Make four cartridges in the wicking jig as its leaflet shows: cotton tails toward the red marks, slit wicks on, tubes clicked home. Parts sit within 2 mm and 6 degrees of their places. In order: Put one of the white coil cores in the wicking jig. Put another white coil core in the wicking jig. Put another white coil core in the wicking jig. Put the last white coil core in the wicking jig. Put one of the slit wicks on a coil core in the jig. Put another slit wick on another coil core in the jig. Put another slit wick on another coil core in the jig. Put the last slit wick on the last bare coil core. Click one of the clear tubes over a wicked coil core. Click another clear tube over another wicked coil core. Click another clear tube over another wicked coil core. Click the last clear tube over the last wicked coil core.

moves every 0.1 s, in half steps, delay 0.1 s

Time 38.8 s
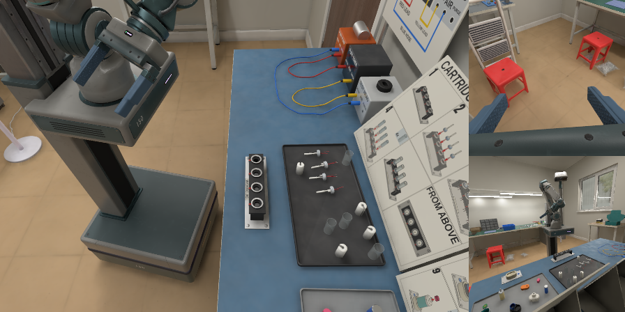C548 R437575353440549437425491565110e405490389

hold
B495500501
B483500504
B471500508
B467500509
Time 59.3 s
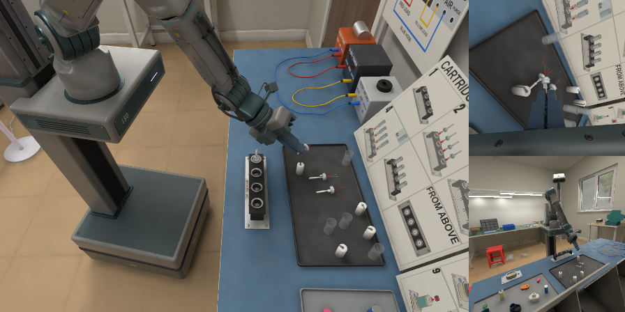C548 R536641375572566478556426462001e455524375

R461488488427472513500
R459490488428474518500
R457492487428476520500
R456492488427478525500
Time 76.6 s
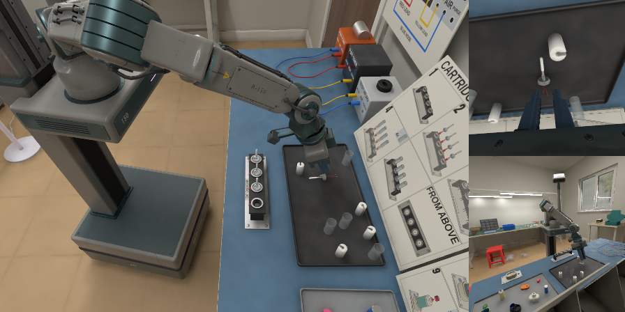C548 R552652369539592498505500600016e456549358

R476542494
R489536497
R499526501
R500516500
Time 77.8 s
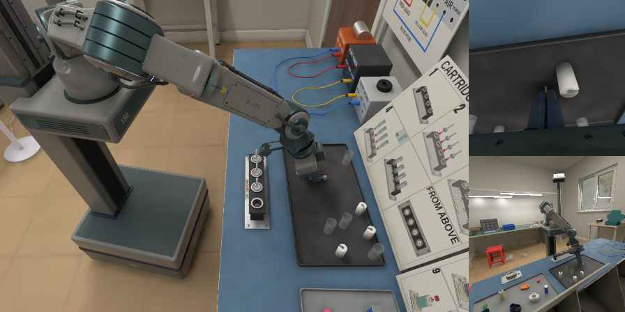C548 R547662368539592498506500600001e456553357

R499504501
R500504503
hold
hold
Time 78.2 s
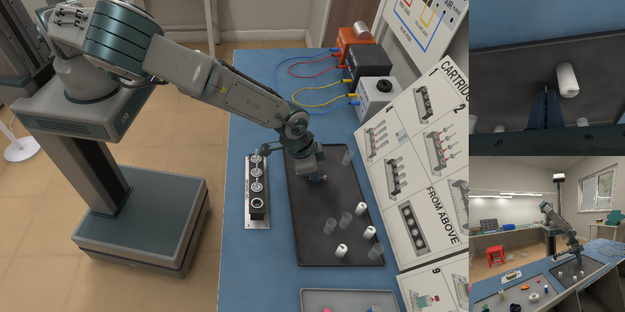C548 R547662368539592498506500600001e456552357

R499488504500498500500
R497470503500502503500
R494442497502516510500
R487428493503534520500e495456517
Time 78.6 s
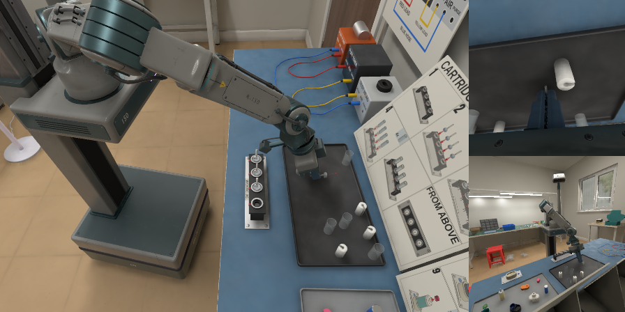C548 R547659368539592498506500600001e456550357

R476430488506552528500e501458523
R464442485511564535500e505470521
R456454483517570535500e505482513
R451466482521570533500
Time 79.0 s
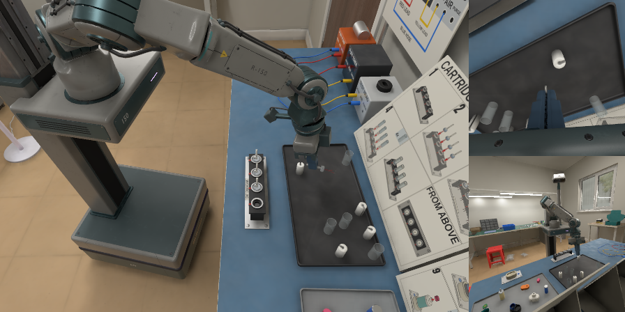C548 R542646366521598492538500592001e456542361

R450478480523570530500
R451484482528570529500
R453490483530570523500e481518474
R456494486533568520500e471524464
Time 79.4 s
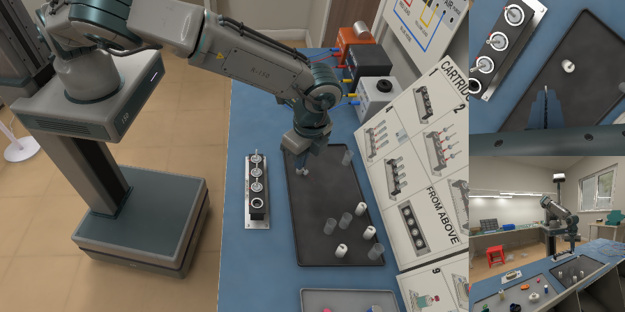C548 R531640362496600506582500557001e455542360

R457496487536568515500
R461498486536568512500
R464496485537570507500
R467496485540570502500
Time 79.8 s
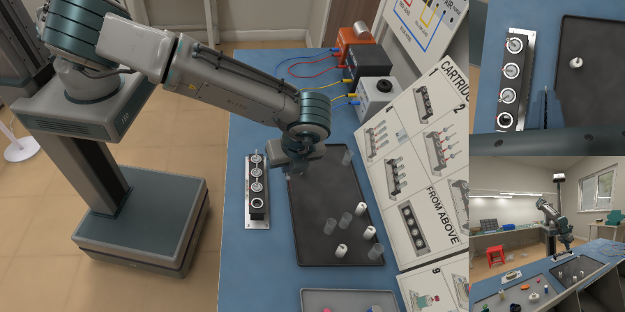C548 R522639359496594533599500512001e447545353

R468496484540568496500e412514447
R470496482538568492500e401514448
R471494481535570489500e391512452
R473494480532570484500
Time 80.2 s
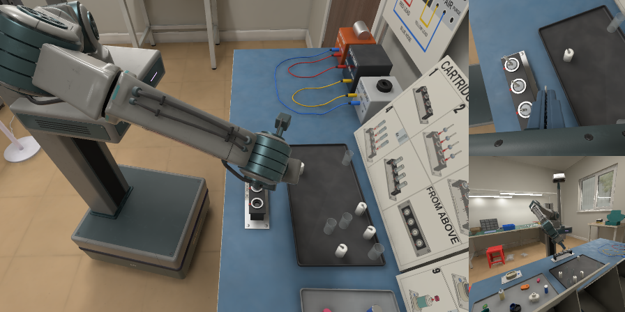C548 R516639356521582553593500463001e431548343

R471494475531568479500
R469494471529568475500
R469494468526570472500
R467494466522570468500
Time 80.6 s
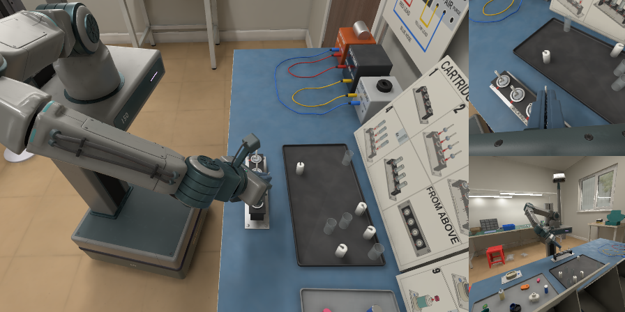C548 R511637352558565548564500423001e406551335

R464494463517570467500
R459494459513570466500
R453496453507570463500
R448498451505568463500
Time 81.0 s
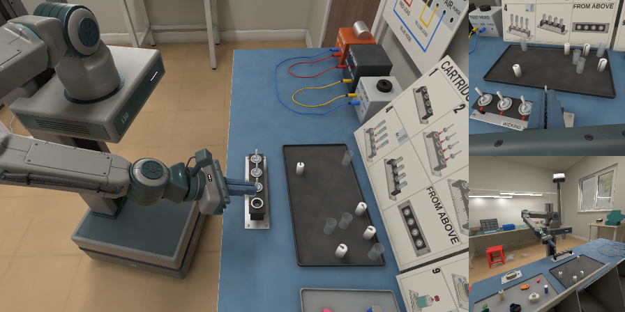C548 R503636345588543517519500402001e377567334

R442500451499564466500e381678561
R444504455496556472500e410662572
R458510469498534482500e444608557
R475516482e473552532
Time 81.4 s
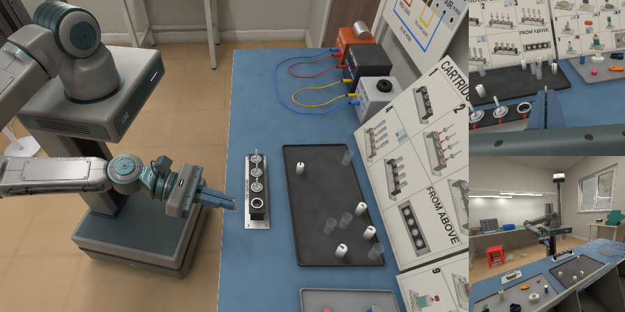C548 R492636336595522478477500403001e352601345

R490512493499502499500e489514512
R496506499
hold
hold
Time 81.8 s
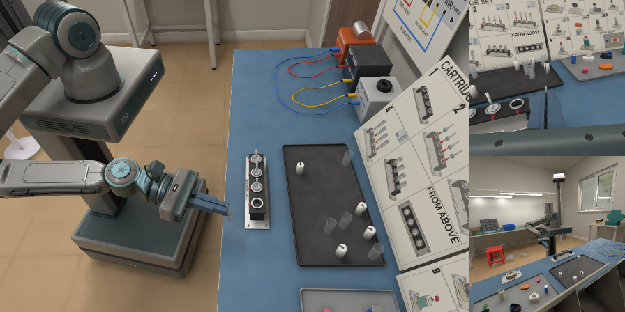C548 R490638334595521476475500403001e348608349

R514500508
R530500520
R546500533
R553500540
R555500541
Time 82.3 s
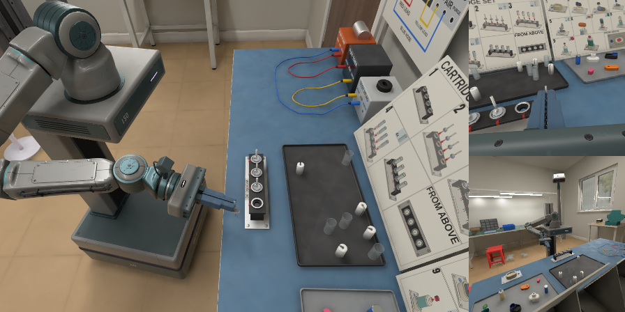C548 R495638338595521476475500403001e353609347

R551500540e559506476
R538500530e548494479
R525500521e535490483
R519500518
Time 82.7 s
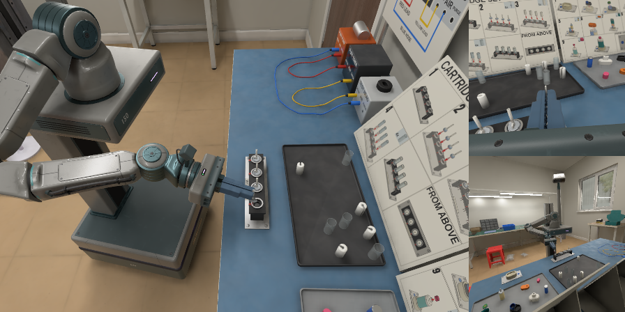C548 R505638344594521475474499403001e364610342

R512504511
R501508501e503502500
R499508499
hold
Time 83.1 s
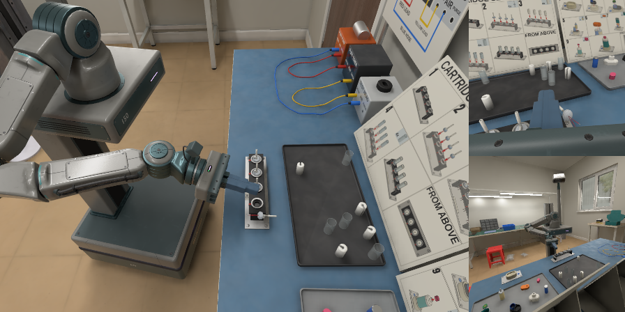C548 R507639347595521476475500403000e368610341

R497500497
hold
hold
hold
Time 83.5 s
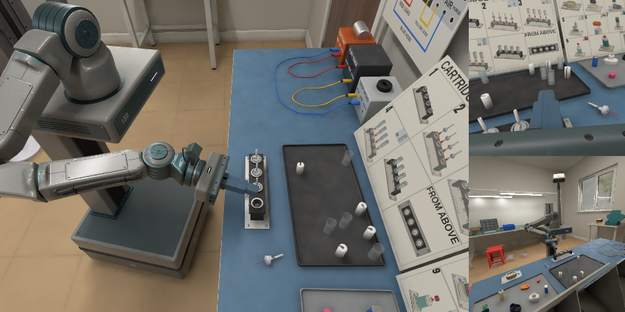C548 R507639346595521476475500403000e367610341

hold
hold
hold
hold
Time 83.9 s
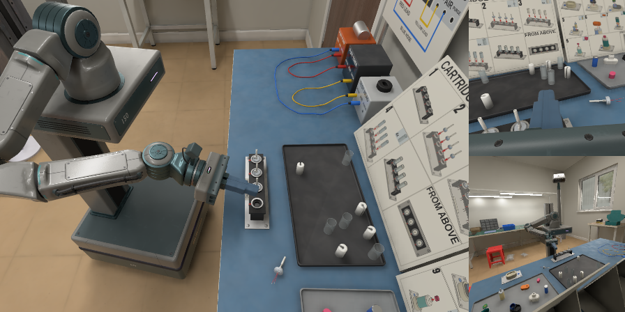C548 R507639346595521476475500403000e367610341

hold
hold
hold
hold
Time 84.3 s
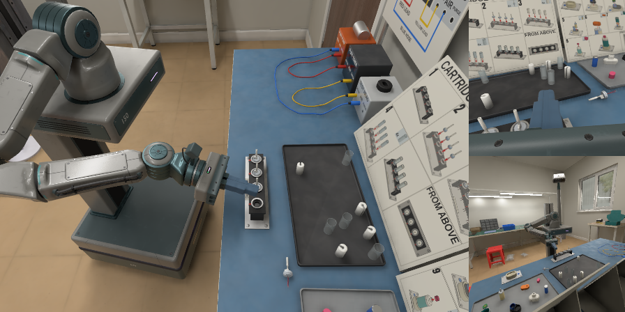C548 R507639346595521476475500403000e367610341

hold
hold
hold
hold
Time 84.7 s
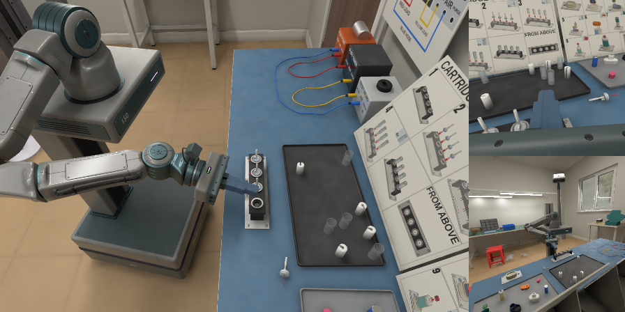C548 R507639346595521476475500403000e367610341

hold
hold
hold
hold
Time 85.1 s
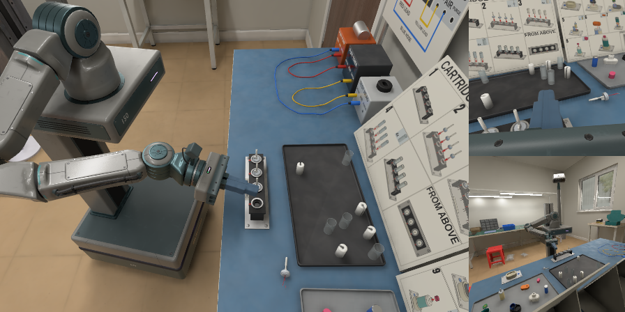C548 R507639346595521476475500403000e367610341

hold
hold
R508490488502510504500
R518480473505524510500
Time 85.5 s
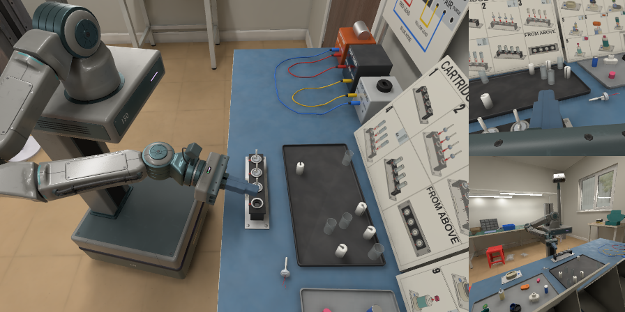C548 R507639346595521476475500403000e367610341

R528484455508544518500
R530494445512558522510
R528502444515568525508
R524506448519570526500
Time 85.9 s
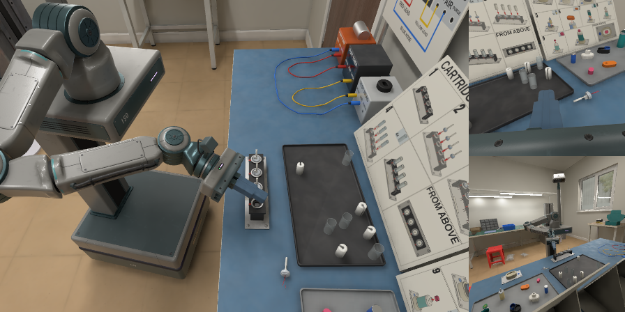C548 R512637338582532453450501413009e382602335

R521510454522570523500e641474496
R519510457526570519508e635474506
R517510458527572515500e626488518
R517516464529572513500e621478524
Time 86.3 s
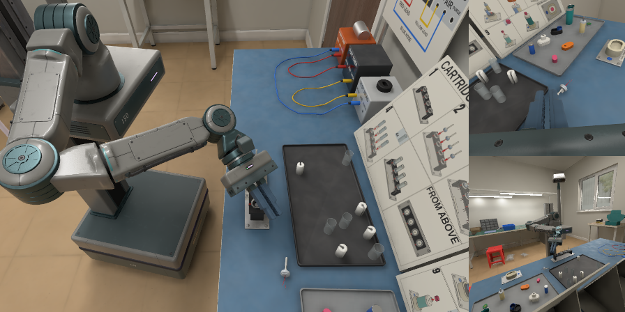C548 R516638327546552428416501446013e410598334

R519522466530570509500e615462527
R522524465530568506500e606460531
R519534471528564502500e590482536
R516542480524554501503e572494535
